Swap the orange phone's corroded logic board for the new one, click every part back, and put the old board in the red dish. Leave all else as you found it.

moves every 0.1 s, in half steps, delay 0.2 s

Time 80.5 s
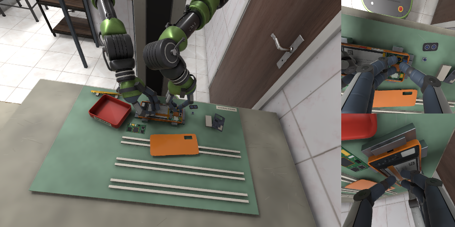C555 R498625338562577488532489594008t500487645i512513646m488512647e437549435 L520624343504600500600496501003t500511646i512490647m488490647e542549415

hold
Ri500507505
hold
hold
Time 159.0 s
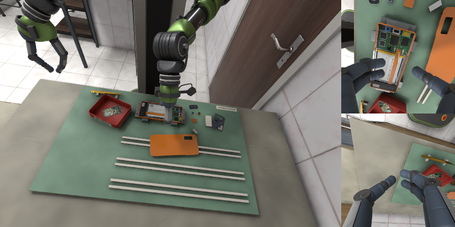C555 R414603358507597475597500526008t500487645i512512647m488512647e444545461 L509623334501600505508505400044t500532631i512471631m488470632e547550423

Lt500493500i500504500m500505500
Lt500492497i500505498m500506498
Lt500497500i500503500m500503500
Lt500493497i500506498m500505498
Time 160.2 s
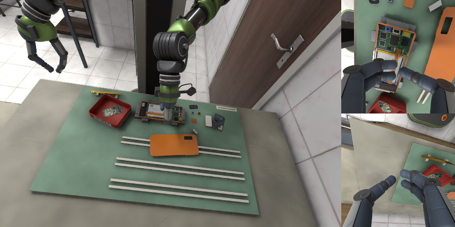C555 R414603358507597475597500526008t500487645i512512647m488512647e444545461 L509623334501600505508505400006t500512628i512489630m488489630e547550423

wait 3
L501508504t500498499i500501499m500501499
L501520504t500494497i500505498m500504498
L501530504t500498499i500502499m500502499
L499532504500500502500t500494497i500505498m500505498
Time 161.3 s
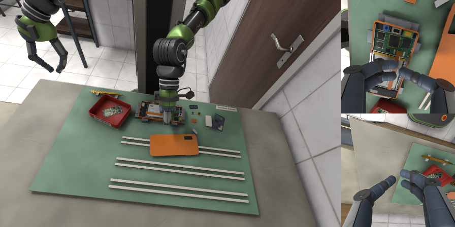C555 R414603358507597475597500526008t500487645i512512647m488512647e444545461 L508628335501600506508506400001t500509627i512491629m488491629e547549423

hold
hold
hold
Lt500496500i500504500m500504500
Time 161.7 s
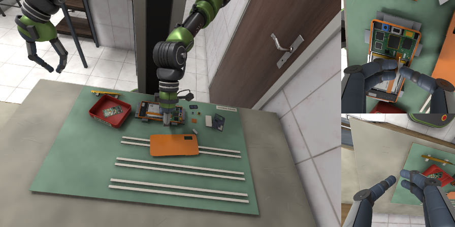C555 R414603358507597475597500526008t500487645i512512647m488512647e444545461 L508630335500600506508506400004t500511629i512490631m488490630e547549422

Lt500495500i500505500m500505500
Li500505500m500505500
Lt500499500i500501500m500501500
Lt500498499i500502499m500502499
Lt500497498i500503498m500502498
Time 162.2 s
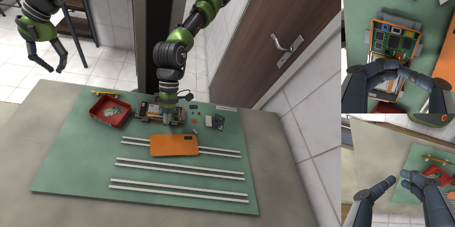C555 R414603358507597475597500526008t500487645i512512647m488512647e444545461 L508630335500600506508506400000t500507629i512493631m488493631e547549422

L500500502
Lm500502499
hold
hold
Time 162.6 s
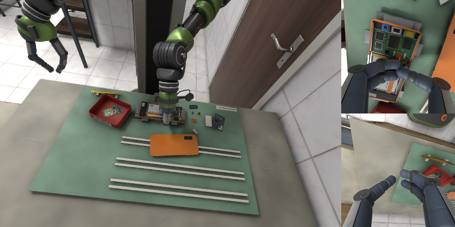C555 R414603358507597475597500526008t500487645i512512647m488512647e444545461 L508630335500600506508506400000t500506628i512495630m488495630e547549422

hold
hold
hold
hold
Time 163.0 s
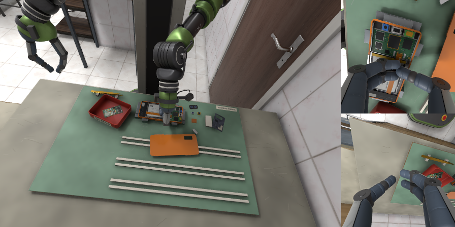C555 R414603358507597475597500526008t500487645i512512647m488512647e444545461 L508630335500600506508506400000t500505628i512495630m488495630e547549422

hold
L502498502
L502496502
hold
L500494502
hold
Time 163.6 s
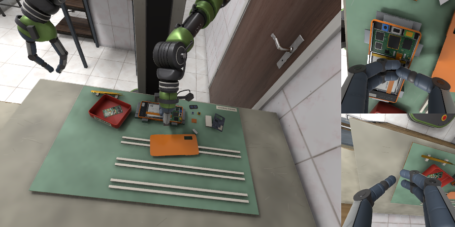C555 R414603358507597475597500526008t500487645i512512647m488512647e444545461 L508630335500600506508506400000t500505628i512495630m488495630e547549422

hold
hold
L500498502
hold
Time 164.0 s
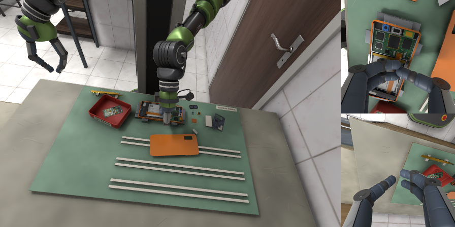C555 R414603358507597475597500526008t500487645i512512647m488512647e444545461 L508629335500600506508506400000t500505628i512495630m488495630e547549422

hold
hold
L500498500498502500500
hold
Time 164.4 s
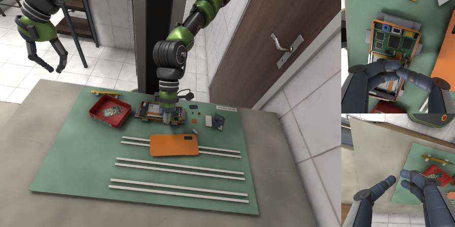C555 R414603358507597475597500526008t500487645i512512647m488512647e444545461 L508629335500600506508506400000t500505628i512495630m488495630e547549422

L500500500500504500500
L502500500
L502500500500504500500
hold
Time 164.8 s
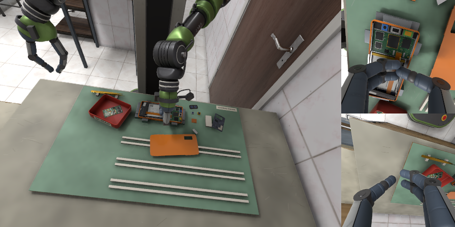C555 R414603358507597475597500526008t500487645i512512647m488512647e444545461 L508629335500600505507505400000t500505628i512495630m488495630e547549422

L500498500
L500498500500502500500
L500498498500504500500
hold
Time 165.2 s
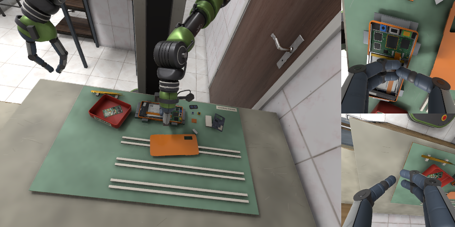C555 R414603358507597475597500526008t500487645i512512647m488512647e444545461 L508629334501600505505505400000t500505628i512495630m488495630e547549422

L500500500500504500500
L500500500
L500500500500504500500
hold
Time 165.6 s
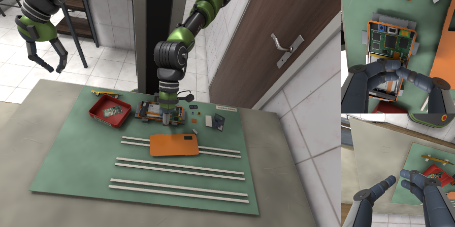C555 R414603358507597475597500526008t500487645i512512647m488512647e444545461 L508629334501600505503505400000t500505628i512495630m488495630e547549422

L500498500
L500498500498504500500
hold
L502498500500504500500
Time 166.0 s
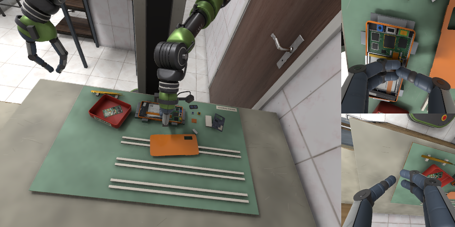C555 R414603358507597475597500526008t500487645i512512647m488512647e444545461 L508629334501600506501505400000t500505628i512495630m488495630e547549422

hold
L502500498500502500500
L500500500500504500500
hold
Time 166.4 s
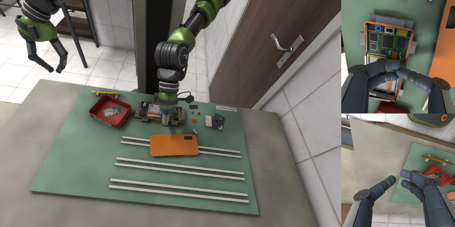C555 R414603358507597475597500526008t500487645i512512647m488512647e444545461 L508629333501600505499505400000t500505628i512495630m488495630e547549422

L500498500500504500500
L500498498
hold
L500498500500504500500
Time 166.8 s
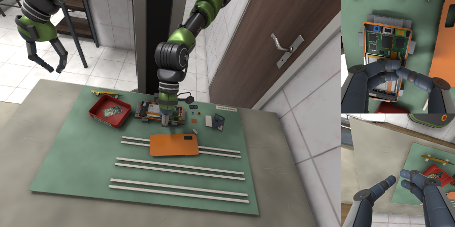C555 R414603358507597475597500526008t500487645i512512647m488512647e444545461 L508629333501600505497505400000t500505628i512495630m488495630e546549421

L500498500
L502498500498504500500
L502500500
L502500500500504500500
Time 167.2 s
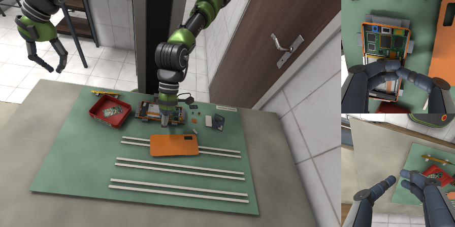C555 R414603358507597475597500526008t500487645i512512647m488512647e444545461 L508629333501600505496506400000t500505628i512495630m488495630e546549421

L500500500
L500498500500504500500
L500498500
hold
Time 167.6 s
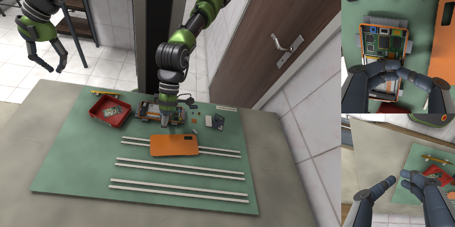C555 R414603358507597475597500526008t500487645i512512647m488512647e444545461 L508629332501600505494505400000t500505628i512495630m488495630e546549421

L500500500500502500500
hold
hold
hold
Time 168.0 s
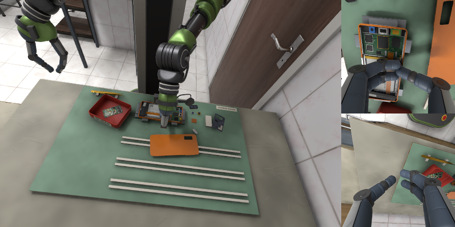C555 R414603358507597475597500526008t500487645i512512647m488512647e444545461 L508629332501600505493505400000t500505628i512495630m488495630e546549421

hold
hold
L501500504
L501502504
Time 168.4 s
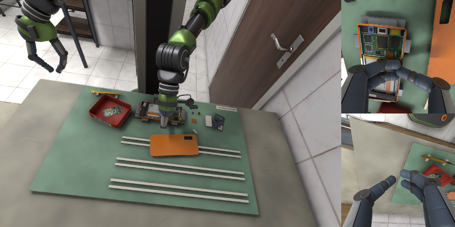C555 R414603358507597475597500526008t500487645i512512647m488512647e444545461 L508630332501600505492505400000t500505628i512495630m488495630e546549421

hold
hold
hold
hold
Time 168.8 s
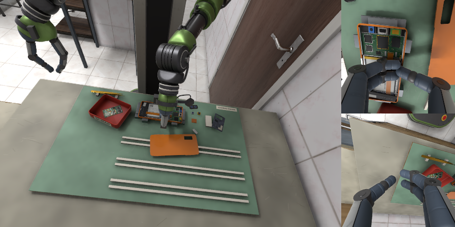C555 R414603358507597475597500526008t500487645i512512647m488512647e444545461 L508630332501600505492505400000t500505628i512495630m488495630e546549421

Lt500501500i500500499m500499500
Lt500503501i500497501m500497501
Lt500505502i500495501m500495501
Lt500505502
Lt500506502
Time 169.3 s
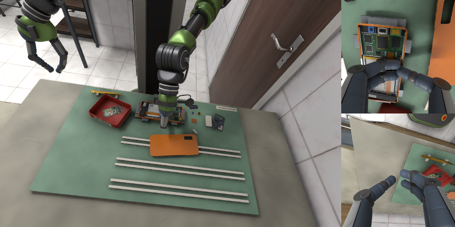C555 R414603358507597475597500526008t500487645i512512647m488512647e444545461 L508630332501600505492505400000t500506628i512494630m488494630e546549421

hold
Lt500506502
hold
hold
Lt500505503
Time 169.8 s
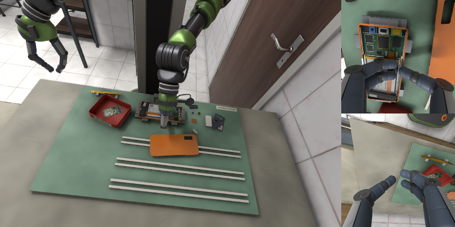C555 R414602358507597475597500526008t500487645i512512647m488512647e444545461 L508630332501600505492505400002t500510628i512490631m488490631e546549421

L502500500
Lt500499500
L500494502t500497499
L500494502
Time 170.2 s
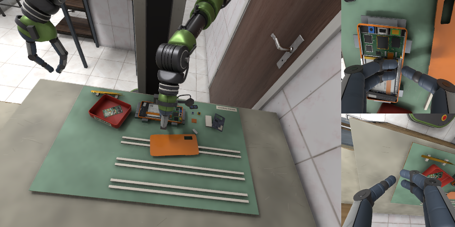C555 R414603358507597475597500526008t500487645i512512647m488512647e444545461 L508630332501600505492505400007t500515631i512490631m488490631e546549421

L500492502
L500490502
L500486502
L500484502
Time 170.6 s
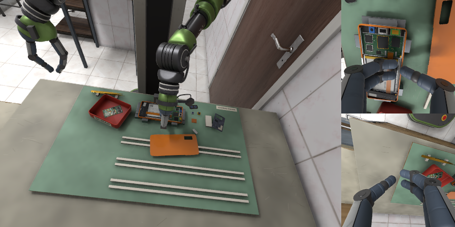C555 R414603358507597475597500526008t500487645i512512647m488512647e444545461 L508629332501600505492505400004t500512630i512490631m488490631e546549421

hold
hold
hold
hold
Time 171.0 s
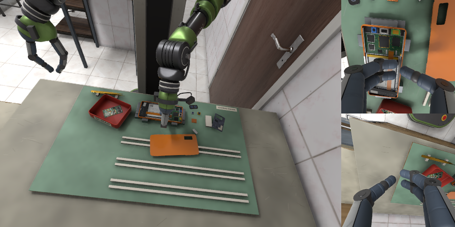C555 R414603358507597475597500526008t500487645i512512647m488512647e444545461 L508627332501600505492505400004t500512630i512490631m488490631e546549421

L500496502500496500500t500504500i500496500m500496500
L500494502500492500500t500512500i500487500m500487500
L498490502500486500500t500520500i500479500m500479500
L498488502500482500500t500524508i500475508m500475508
L498486502500478500500
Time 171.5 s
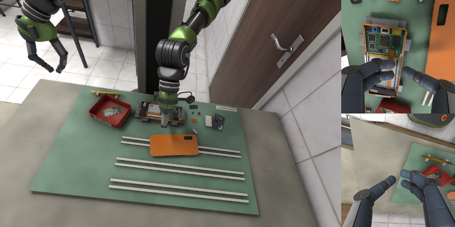C555 R414603358507597475597500526008t500487645i512512647m488512647e444545461 L508627332501600505494505400011t500515630i512487631m488487631e546549421

L498486502500474500500t500510506
L496484503500474500500
L496484503500472500500
L498484502500474500500
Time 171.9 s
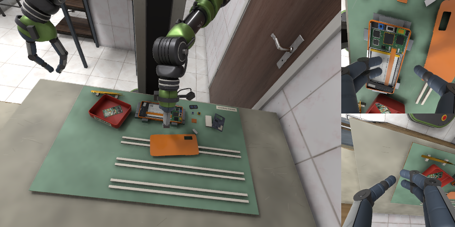C555 R414603358507597475597500526008t500487645i512512647m488512647e444545461 L508625332501600506507506400059t500539637i512463638m488462638e546549421

L498486502498476500500
L498488502500480500500
L498492502500486500500
L498494502500492500500
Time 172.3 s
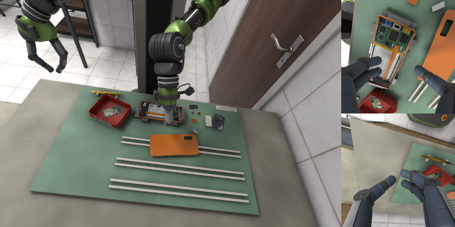C555 R414603358507597475597500526008t500487645i512512647m488512647e444545461 L507622332500600505522505403060t500539638i512462639m488462639e546549420

hold
hold
hold
hold
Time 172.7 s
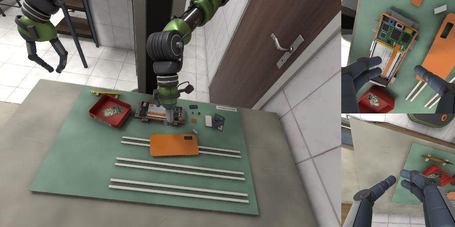C555 R414603358507597475597500526008t500487645i512512647m488512647e444545461 L507621332499600505526505404060t500539638i512462639m488462639e545549420

Lt500505503i500495503m500495503
Lt500517508i500483508m500484508
Lt500527509i500472509m500473509
Lt500527506i500475506m500475506
Li500480501m500479501
Lt500511499i500490499m500489499
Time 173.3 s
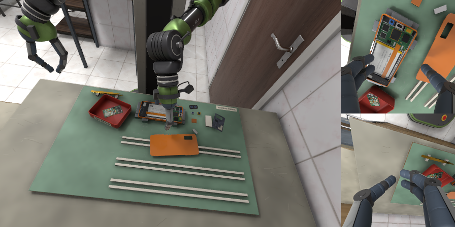C555 R414603358507597475597500526008t500487645i512512647m488512647e444545461 L507621332499600505526505404101t500559646i512441647m488441647e545549420

hold
hold
L500498502500496500500t500497500i500503500m500504500
L498498502502490502500t500488500i500511500m500512500
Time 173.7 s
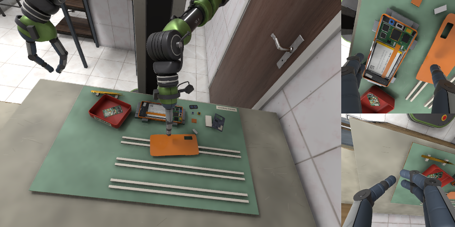C555 R414603358507597475597500526008t500487645i512512647m488512647e444545461 L507621332499600505526505404126t500574646i512427647m488426647e545549420

L496498503503482504500
L494496501505474503500t500490499i500510499m500510499
L492494501505468505500t500490499i500510499m500510499
L490494502505464505500t500490499i500510499m500511499
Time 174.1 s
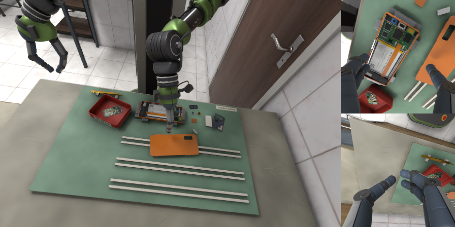C555 R414603358507597475597500526008t500487645i512512647m488512647e444545461 L506621332498600506532507406109t500564646i512437647m488438647e545549419

L490494502507462505500t500489500i500511500m500512500
L490496502507460505500t500488500i500512500m500513500
L490494502507460505500t500488500i500513500m500513500
L490494502507460505500t500488500i500512500m500512500
